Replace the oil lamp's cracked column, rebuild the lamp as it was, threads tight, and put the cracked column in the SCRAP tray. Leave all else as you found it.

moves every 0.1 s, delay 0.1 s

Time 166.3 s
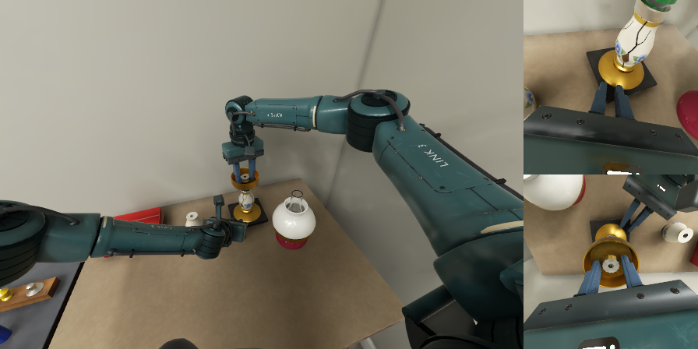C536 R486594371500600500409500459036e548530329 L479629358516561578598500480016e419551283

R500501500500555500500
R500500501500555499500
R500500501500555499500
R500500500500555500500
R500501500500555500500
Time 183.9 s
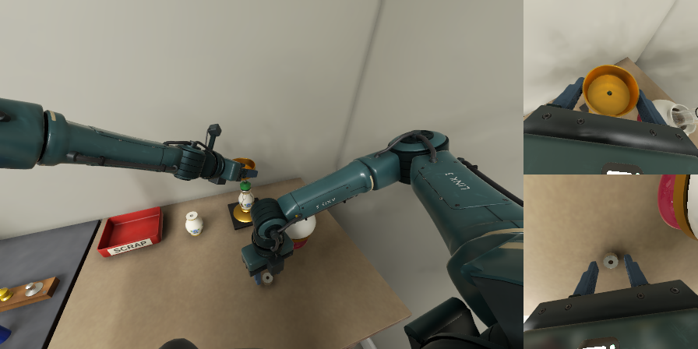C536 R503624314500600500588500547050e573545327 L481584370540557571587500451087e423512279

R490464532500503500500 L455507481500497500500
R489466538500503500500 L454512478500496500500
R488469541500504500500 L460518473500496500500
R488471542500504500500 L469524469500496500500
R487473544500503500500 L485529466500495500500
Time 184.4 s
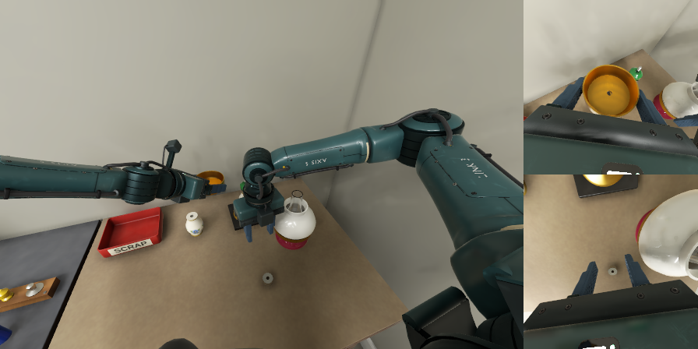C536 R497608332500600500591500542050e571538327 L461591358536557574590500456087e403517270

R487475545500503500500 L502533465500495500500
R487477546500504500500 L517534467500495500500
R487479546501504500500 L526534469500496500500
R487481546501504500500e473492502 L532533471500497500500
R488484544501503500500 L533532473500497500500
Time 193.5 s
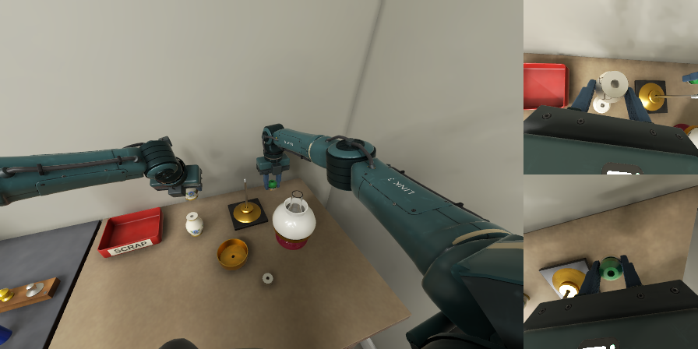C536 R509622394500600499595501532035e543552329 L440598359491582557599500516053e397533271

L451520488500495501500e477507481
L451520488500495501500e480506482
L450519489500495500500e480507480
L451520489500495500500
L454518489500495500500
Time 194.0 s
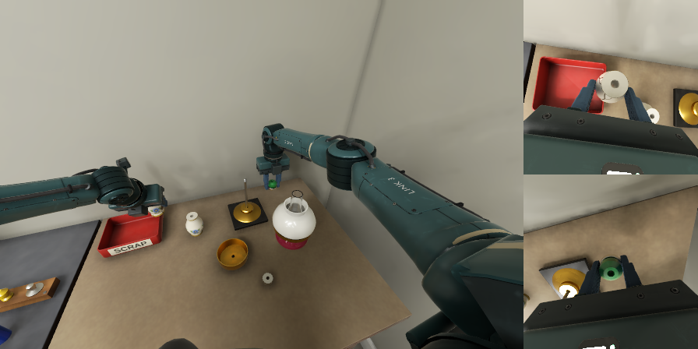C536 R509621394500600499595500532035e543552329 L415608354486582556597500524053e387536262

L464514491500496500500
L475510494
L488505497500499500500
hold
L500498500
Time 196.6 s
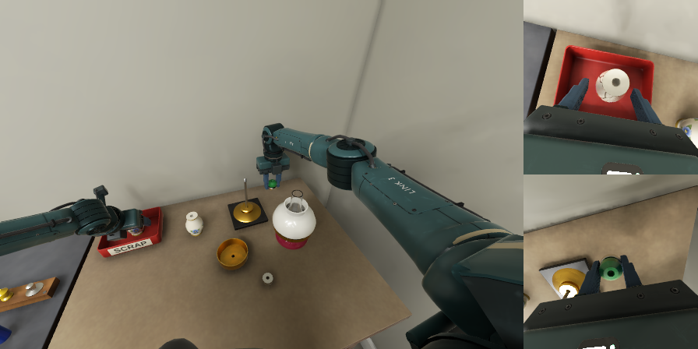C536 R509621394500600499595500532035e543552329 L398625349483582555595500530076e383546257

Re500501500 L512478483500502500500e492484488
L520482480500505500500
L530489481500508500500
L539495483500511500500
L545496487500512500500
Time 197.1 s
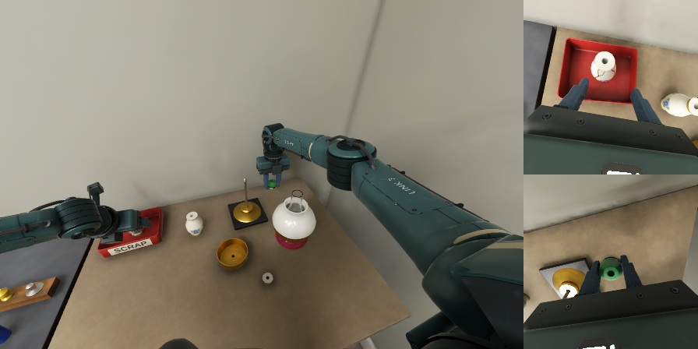C536 R509621394500600499595501532035e543552329 L410616339488582556598500521076e379539251

L548496493500513500500
L549496500500514500500
L547497505499513500500
L544497510499512500500
L537497511500510500500
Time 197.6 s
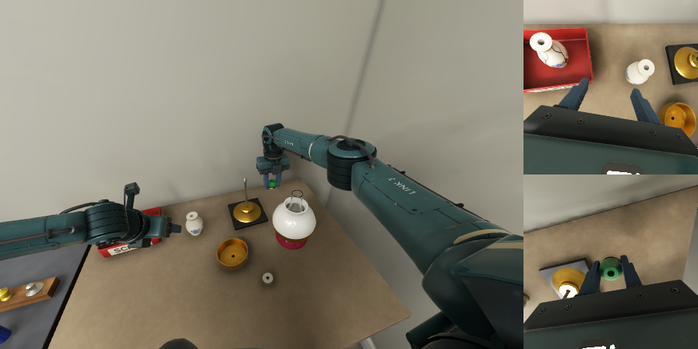C536 R509621394500600499595500532035e543552329 L435614338502582557600500497076e386539260

L527498509500507500500e515496516
Re499496500 L515499506500504500500
L506499503
hold
hold
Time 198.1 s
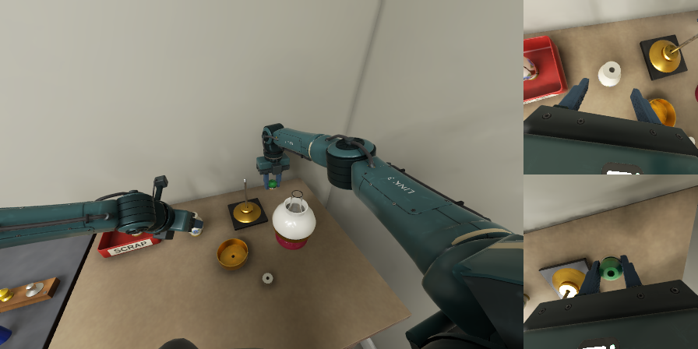C536 R509621394500600499595500532035e543552329 L446613342507582557599500488076e390538265

hold
hold
L499508506
L499518512501501500500
L500524516
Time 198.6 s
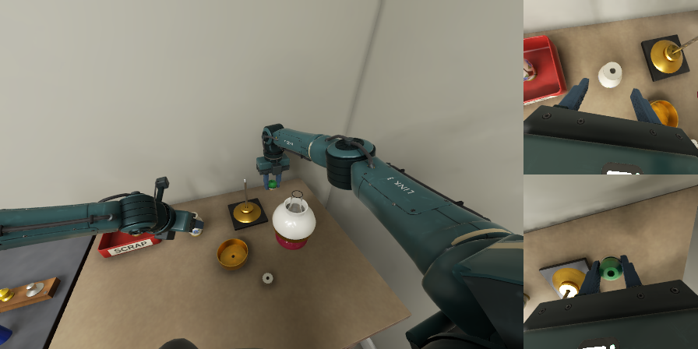C536 R509621394500600499595500532035e543552329 L445616344507582557599500487076e391538266

L501525517
L501520514
L501513509
L500506504
hold
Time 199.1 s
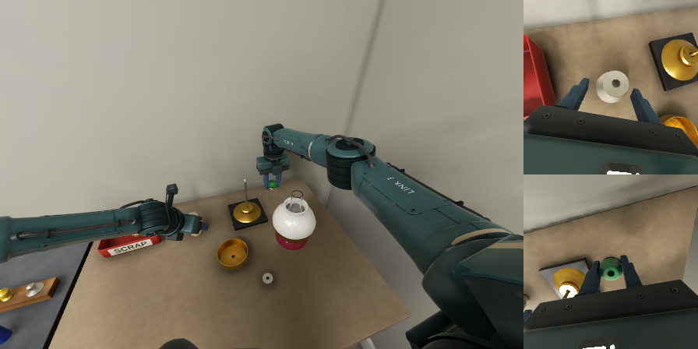C536 R509621394500600499595500532035e543552329 L446626351507582557599500487076e396546270

L500500500
L500500500500500500468
hold
hold
hold
hold
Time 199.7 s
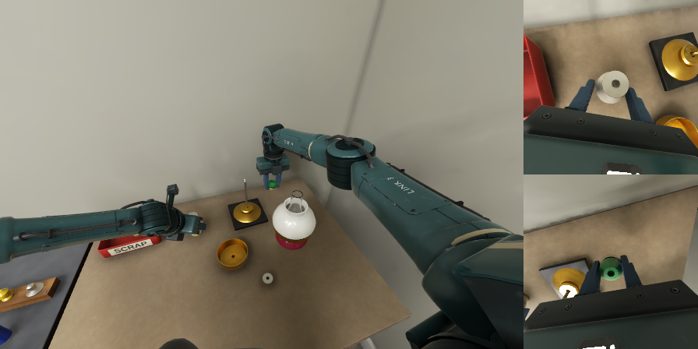C536 R509621394500600499595500532035e543552329 L446626351507582557599500486053e396546270

hold
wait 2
L500490500
L502480500
L509469501
L518464502
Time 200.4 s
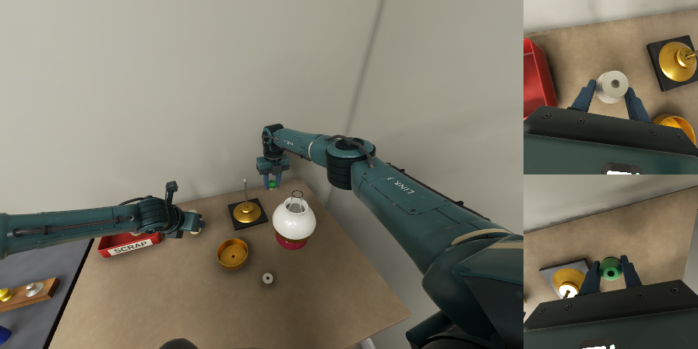C536 R509622394500600499595500532035e543552329 L446621351507582557599500487053e396542270

L527463504
L534465505
L537466505
L537466505
L536466505
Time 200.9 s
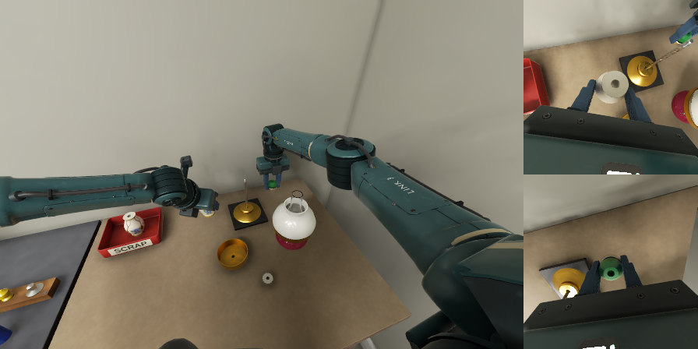C536 R509622394500600499595500532035e543552329 L463602353507582557599501487053e405532276

L536467505
L535468505
L533470504
L525477503
L517483502e513490502
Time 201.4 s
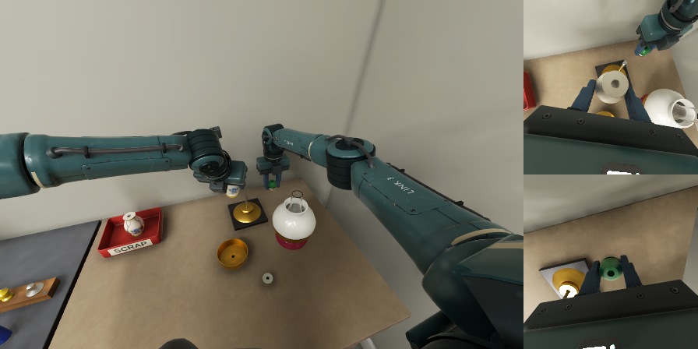C536 R509622394500600499595500532035e543552329 L480586356507582557599501487053e416526281

L508491501e508493501
hold
hold
hold
hold
L501499511
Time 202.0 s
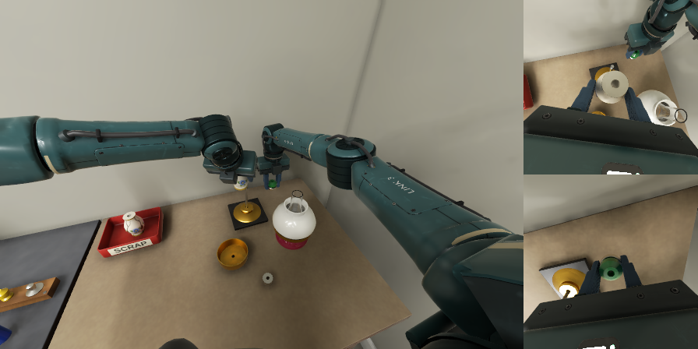C536 R509621394500600499595500532035e543551329 L485582356507582557599501487053e420523282

L503499522
L504500529
L504501530
L502505521
L501509510
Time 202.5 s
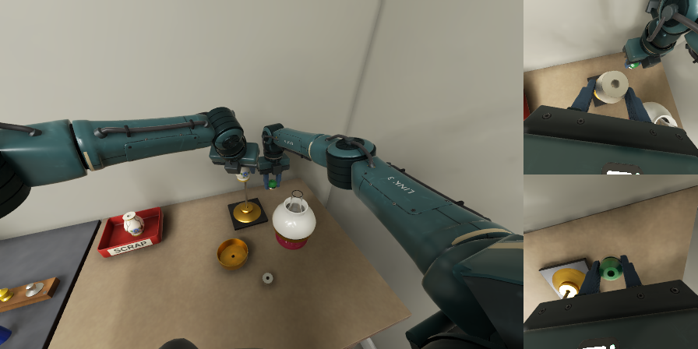C536 R509621394500600499595500532035e543551329 L486582368507582557599501487053e428528285

L501509503
L500509501
L500516499
L500524499
L500530500e502514502
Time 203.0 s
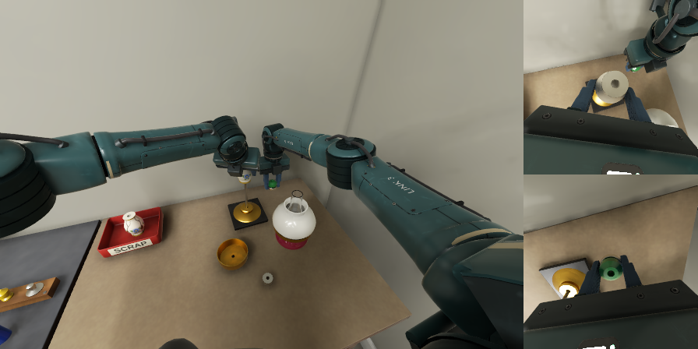C536 R509621394500600499595500532035e543551329 L486590371508581558599500486053e430534286

L500534500e504515502
L500535500e503517501
L500534500e504519502
L500532500e505518501
L500529500e504518500
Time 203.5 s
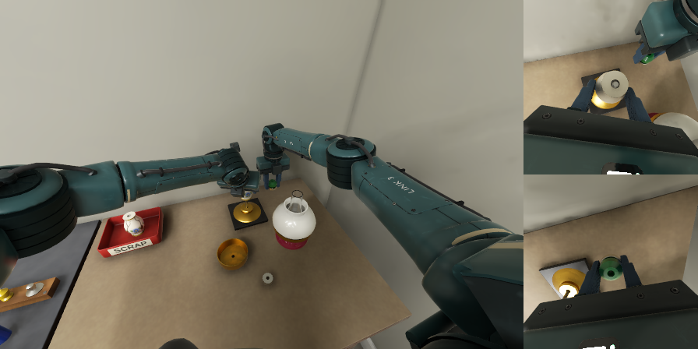C536 R509621394500600499595500532035e543551329 L486607371507582557599501487053e432542287

L500520500e503513500
L500512500e504506501
L500505500
hold
hold
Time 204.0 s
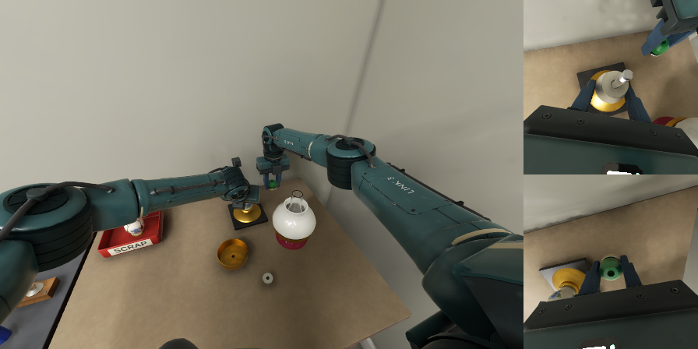C536 R509621394500600499595500532035e543552329 L486617371507581558599501487053e434547287

L500500500500500500523
hold
hold
hold
hold
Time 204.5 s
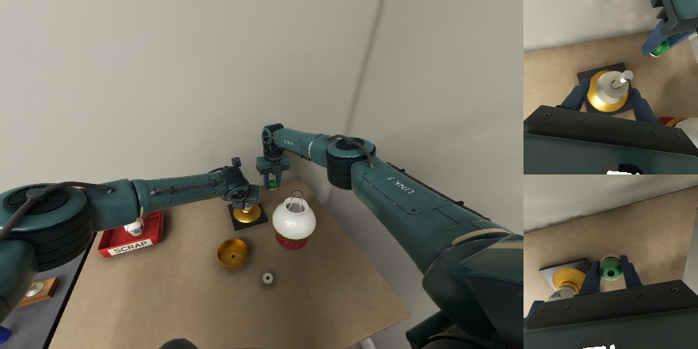C536 R509621394500600499595500532035e543552329 L486617371507581558599501487075e434547287

hold
R498495498 L499496496
R495487495 L498488491
R491476491 L497481484501500499531
R486466487 L497481476502501499500
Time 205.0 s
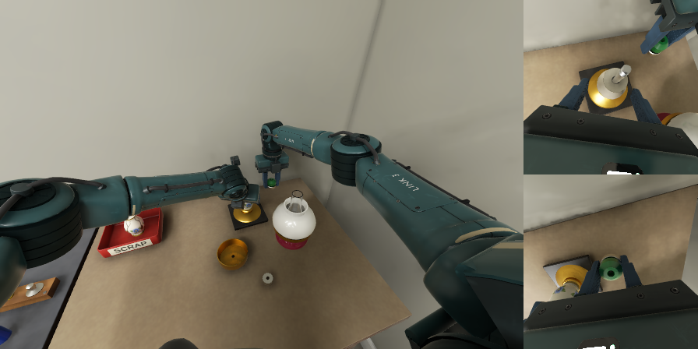C536 R507616392500600500595500532035e546548330 L486613367508581558599500487082e429543287

R483460485 L494489468504502499500
R481458482 L491501461506504499500
R480459480 L490510457508505498500
R477461479 L490513454509505498500
R476464478 L490514452509505498500
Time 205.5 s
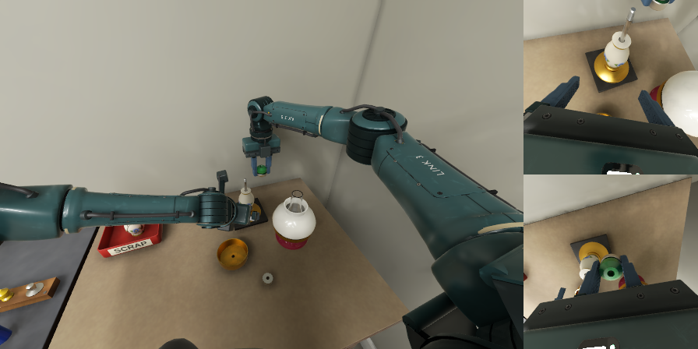C536 R498596384500600500595500532035e550538330 L482612348513574566598500481107e415540282

R475467477 L491514453509505497500
R478473479 L491513454509505497500
R483481484 L491512455509505498500
R490490491 L493510461508505498500
R496496496 L495507472506504499500
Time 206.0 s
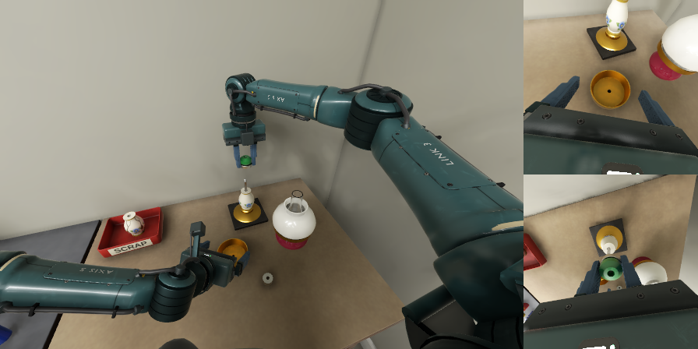C536 R487582373500600500595500532035e548530329 L477619322523561576596499471107e398552271

L497504483504502500500
L499502493
hold
hold
hold
L500500500
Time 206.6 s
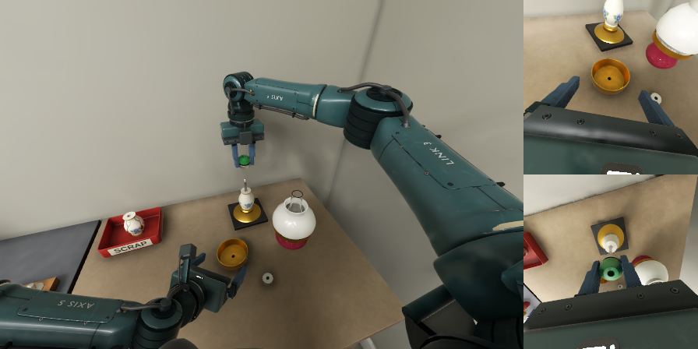C536 R486581373500600499595501532035e547529329 L476621316526557578595500469107e394558267

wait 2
R499509498 L501505506
R499519496 L503509513
R500523497 L506513518
R500520499 L507516521
R501515500 L506515520
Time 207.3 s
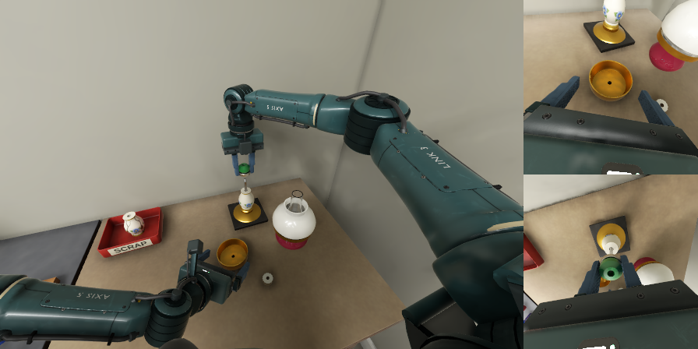C536 R486590371500600499595501532035e548533330 L478626324526557578595500469107e398560269

R500511500 L505513517
R500512499 L504509513
R500516500 L503506509500500500471
R500521500 L502503504
R500525500
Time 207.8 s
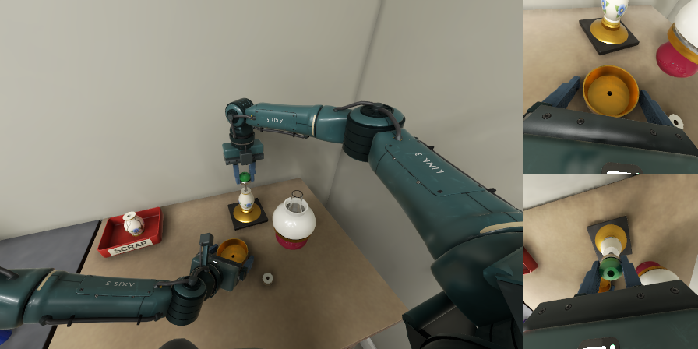C536 R486597371500600499595501531035e548536330 L480631330525557578595500469100e401563271

R500520500
R500512500
R500505500
hold
hold
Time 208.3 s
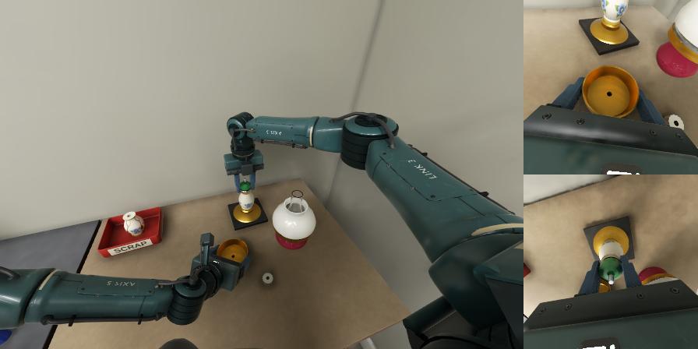C536 R486605371499600499595501532035e548540330 L480631330526557578595500469087e402563271

R500500500500500499515
hold
hold
hold
R500495500
R500486500
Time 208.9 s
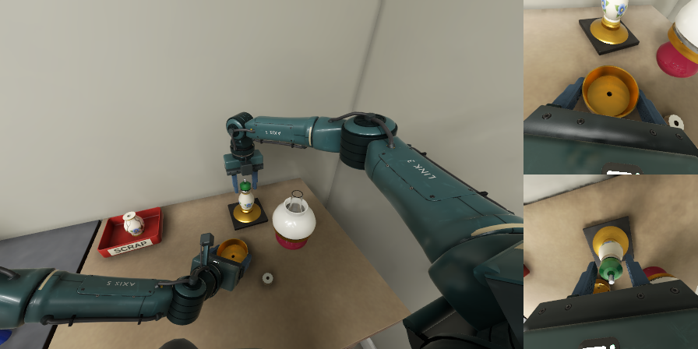C536 R486605371500600499595500532050e548540330 L480631330526557578595500469087e402563271

R500476500e501484499 L500494500
R500468499 L499484500
R501470495500499500491 L495474504500501500500
R503481489 L487468510500502500500
R506497482500499500500 L479467517501502500500
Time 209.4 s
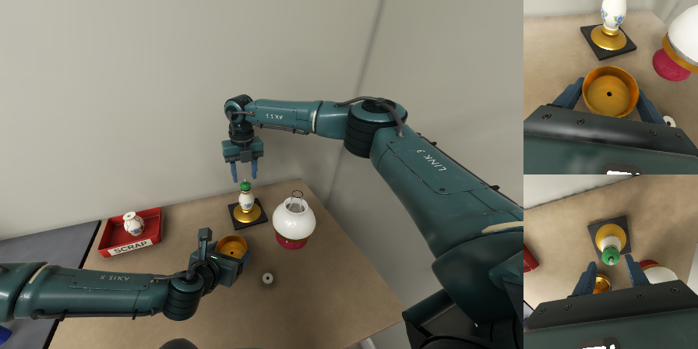C536 R486592370500600500595500532042e550532330 L478623331526558577595500468087e398555271

R508510473500498500500 L471468522501503499500
R510519465500497500500 L467469525500503500500
R512523461500496500500 L467469526500503500500
R512524459500496500500 L473469529500504500500
R512524458500497500500 L479468532500505500500
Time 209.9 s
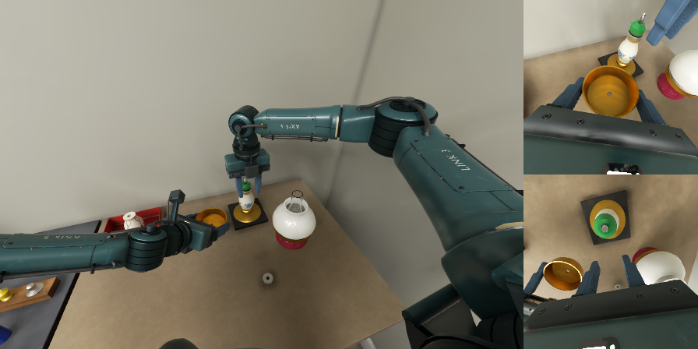C536 R492599353500600500593500537041e564535329 L462606344531557576593499463087e390536265

R512524459499497500500 L492469533500504500500
R513524459499497499500 L508472533501504500500
R513524459500496499500e511506498 L524478532501505501500
R512523459500496500500e509505497 L536484528500505501500
R512523459500497500500 L544488524500504500500
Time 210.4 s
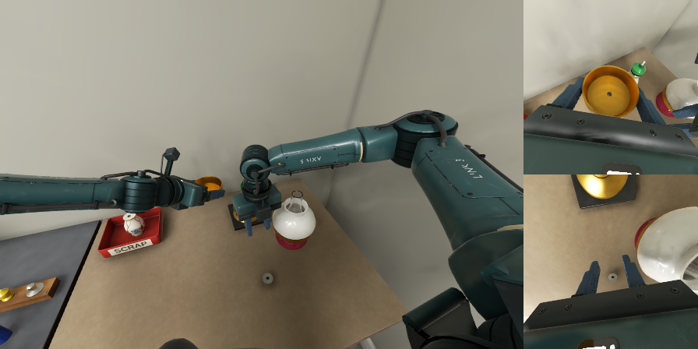C536 R498613330501600501590499543041e571540328 L465593362538557573589500454087e406521274

R512523461500497500500 L546493520500503500500
R509518467500497500500 L540493516500502500500
R507514475499498500500 L530496511500502500500
R504508485 L517498506
L506499502
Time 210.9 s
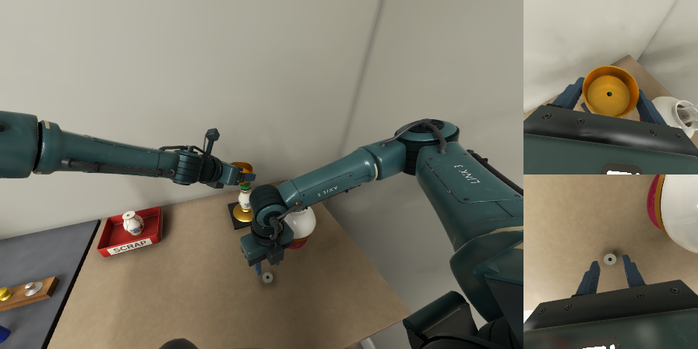C536 R503621313500600501588499547041e573542327 L484587371541558571586500450087e424515280

R500501499
hold
L500500500
hold
hold
hold
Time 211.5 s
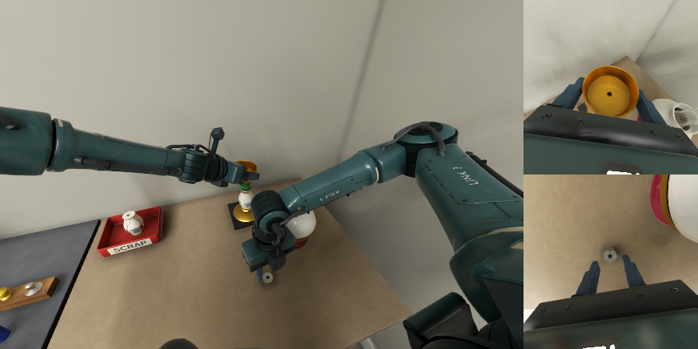C536 R504622311500600500588500547041e573543327 L486587371541557571586500449087e426515281

R500506500 L502502503
R499514500500499500500 L504504505
R499518500 L504506503
R500518500 L501507501
R500515500 L500508500
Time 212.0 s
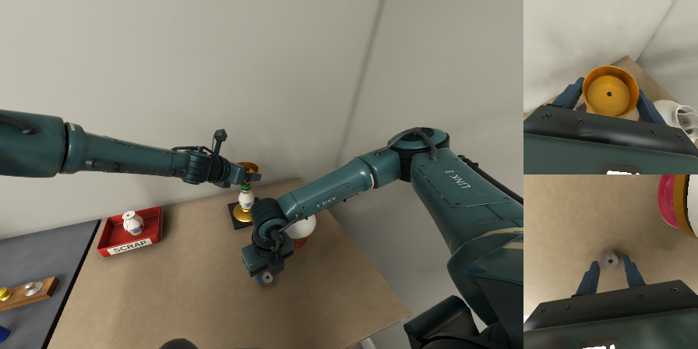C536 R504629311501600500588500548041e572547327 L488590373541557571586500449087e427518282

R500511500501500500475 L499509500
L500510500
L500508500
R500500500 L500505500
hold
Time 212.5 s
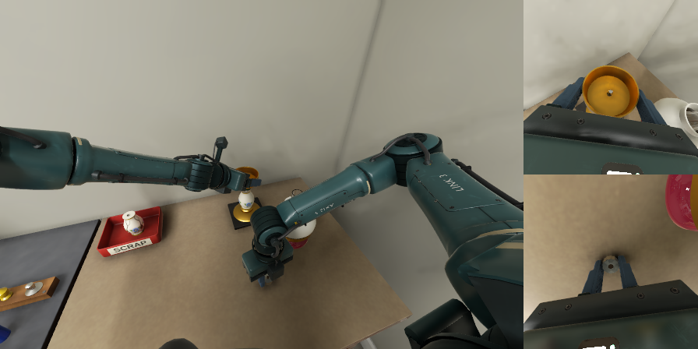C536 R504632311501600501588499548027e571548327 L487594373541557571586500449087e426522283

hold
hold
hold
L500501500500500500519
hold
hold
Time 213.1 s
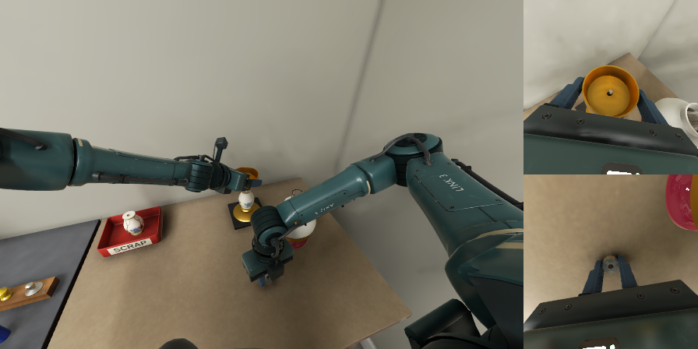C536 R504632311500600501588499548027e571548327 L487595373541557571586500449100e426523283

hold
hold
hold
R500495500 L498497496
R500486500 L494491489
R499473501 L489485480500500500460
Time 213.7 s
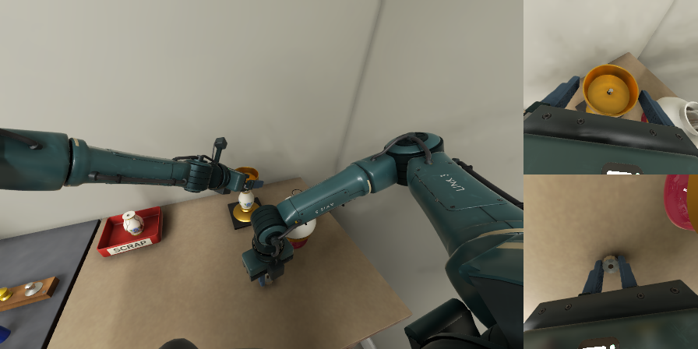C536 R504630311500600501588499548027e571548327 L487594371541557571586500449106e425522283

R498461503499499500500 L486483473500499500460
R498454507499498500500e507475498 L488490473500496500460
R497452510500498500500e507472498 L492502479499494500500
R496453513500497500500e503473497 L496518487498493500500
R495455517500497500500 L497534494498491500460
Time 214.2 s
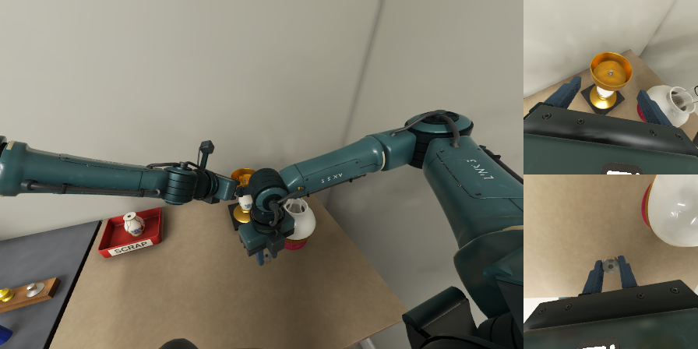C536 R502606316500600501586500551027e575535326 L481593359535558573590500457092e412521278

R493457522500497500500 L497545498498489501460
R491460528500497500500 L497549500498487501460
R490466534500497500500 L498551499498488501460
R489473539500496500500 L498547500499490501460
R487481543500496500500 L498540500499494500460
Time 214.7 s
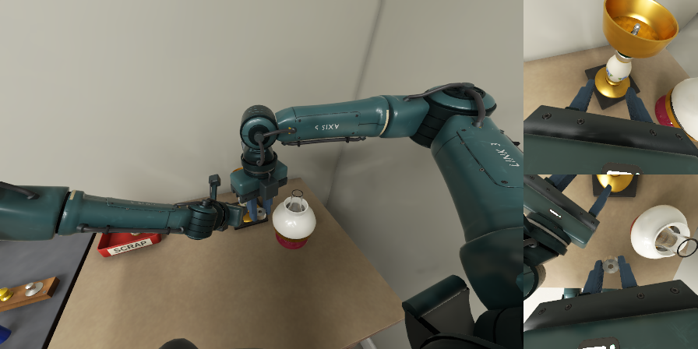C536 R498586330500600500583500556027e574527326 L480615358520561577597500475051e415538282

R486488545500497500500 L499533499500497500500
R486493547501497500500e477498505 L499524499
R486497548501497500500e473499505 L500516500500499500500
R486500547501498500500e472502504 L500509500
R487501546501498500500
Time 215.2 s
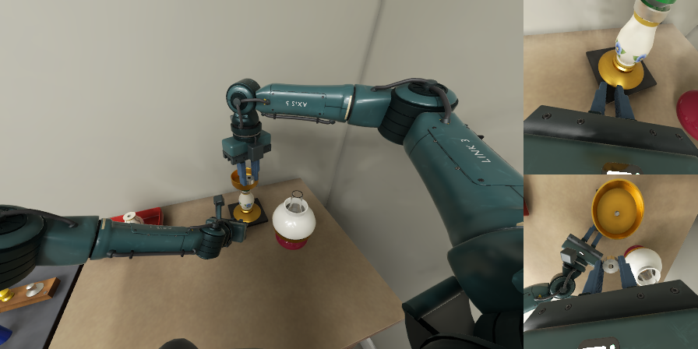C536 R489582358500600500579500561027e558527329 L480629358516561578598500480016e418553283

R489501540501498500500
R492502529501498500500
R495501517
R498501508
hold
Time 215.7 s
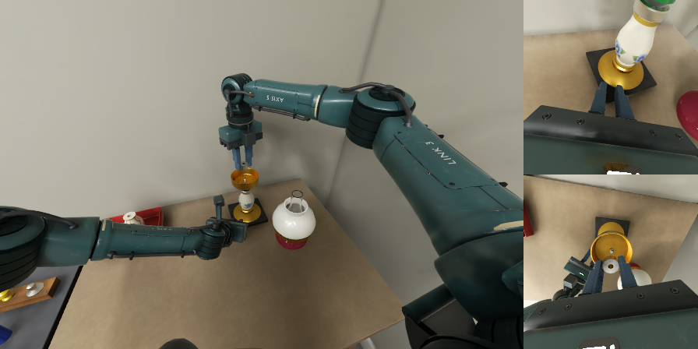C536 R486582371500600500578500563027e548529329 L480629358516560578598500480016e418553283

hold
hold
hold
R500509500
R500518501
R501522501
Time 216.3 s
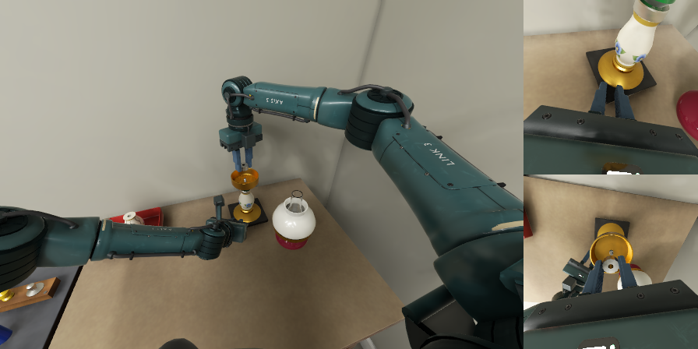C536 R486586371500600500578500563027e548531329 L479629358516560578598500480016e418553283

R501520501
R500515501
R500510500
R500508500
R500508501
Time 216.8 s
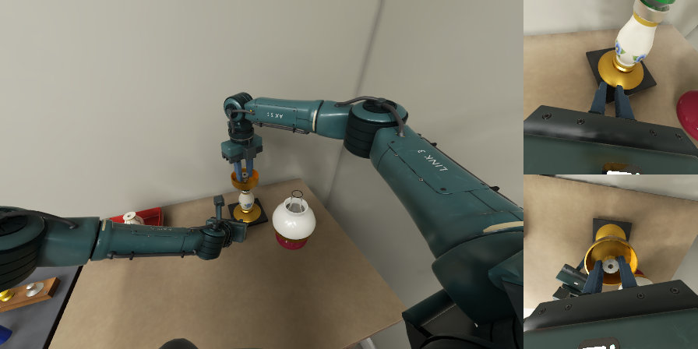C536 R486593371500600501578499563027e549534330 L479629358516560578598500480016e418553283

hold
R499502501
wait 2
R499502501500521500500
R499502501500542501500
R499502501500552501500
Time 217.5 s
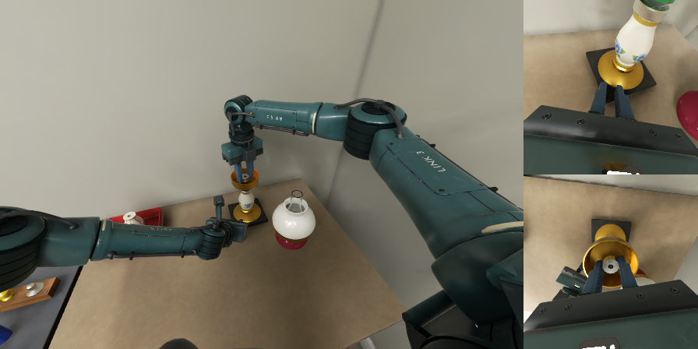C536 R486594371500600500589499545027e548535330 L479629358516560578598500480016e418553283

R499502501500554500500e499495499
R499502501501555500500
R499502501501556500500
R499502501500556501500
R499502501500556501500
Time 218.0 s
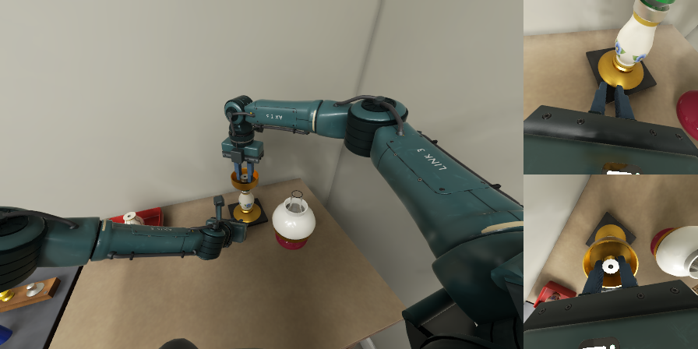C536 R486594371500600500590500457027e548533330 L479629358516560578598500480016e418553283

R499502501501556500500
R499502501501556500500
R499502502501556500500
R499502502501556501500e498495500
R499502502501556501500
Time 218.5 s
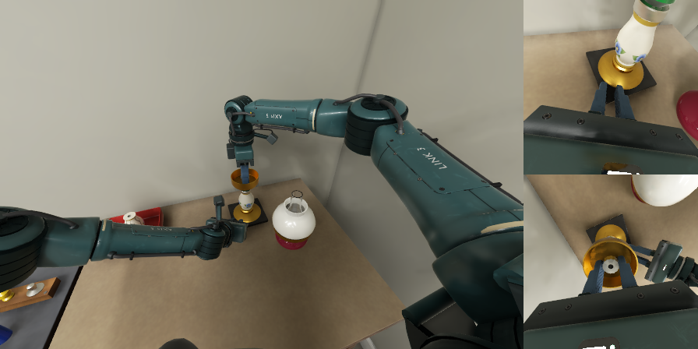C536 R486594371500600500498500400027e548532330 L479629358516560578598500480016e418553283

R499502502501556500500
R499502502501556500500
R499502502501556500500
R499502502501556500500
R499502502501556500500
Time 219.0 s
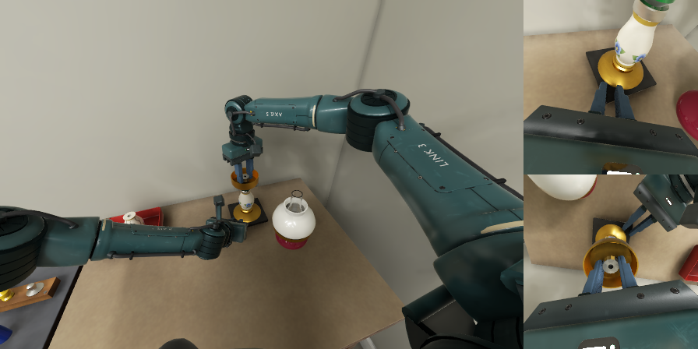C536 R486594371500600500418500443027e547530329 L479629358516560578598500480016e418553283

R500502502501556500500e498493499
R500502502501556500500
R500502502501556500500
R500502501500556500500
R500502501500556500500
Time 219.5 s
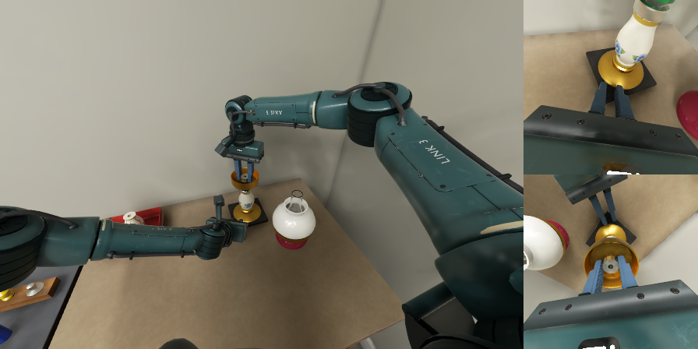C536 R486594371500600500414500551027e547527329 L479629358516560578598500480016e418553283

R500502501500555500500
R500502501500553500500
R500502501500548500510
R500501501500530500500
R499500501500508500500
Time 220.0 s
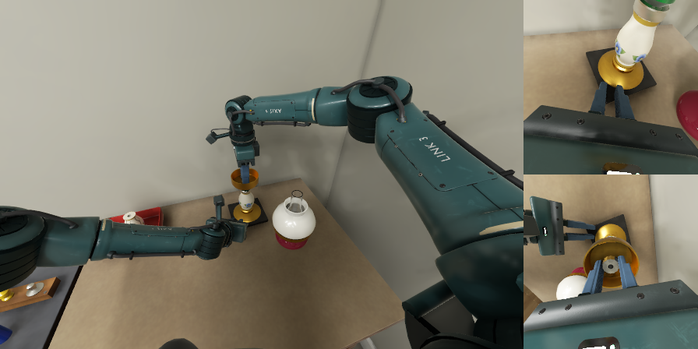C536 R486595371500600500490500600035e546525328 L480629358516560578598500480016e418553283

R499499501500481500500
R500500500500460500500
R501501500500450499500e501501500
R500501501500446499500
R499500501500445500500
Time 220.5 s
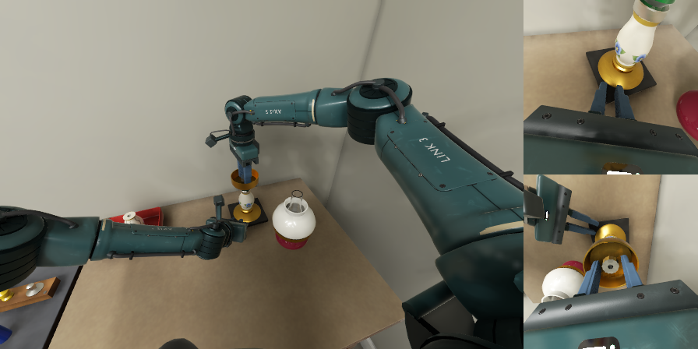C536 R486594371500600500447500585037e546526328 L479629358516560578598500480016e418553283

R500500501499445500500
R500500501500445500500
R500501500500445500500
R500501500500445500500
R500500501500445500500
